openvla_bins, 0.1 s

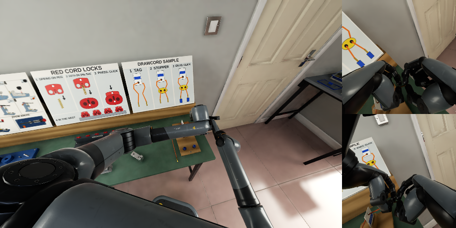R 184 61 733, -78 -3 62, 42 -76 50, 0, tips 17 37 108, 24 51 109, 6 45 64, -14 42 57. L 163 58 736, 6 70 71, -1 71 -71, 0, tips 17 -37 107, 25 -54 109, 6 -44 75, -13 -40 67. Base. Head 15 49. Camera 1455, 0 -66 -75

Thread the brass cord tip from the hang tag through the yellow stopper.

128 128 128 128 128 128 0 128 128 128 128 128 128 128 128 128 128 128 128 128 128 128 128 128 128 0 128 127 128 128 128 128 128 128 128 128 128 128 128 128 128 128 128
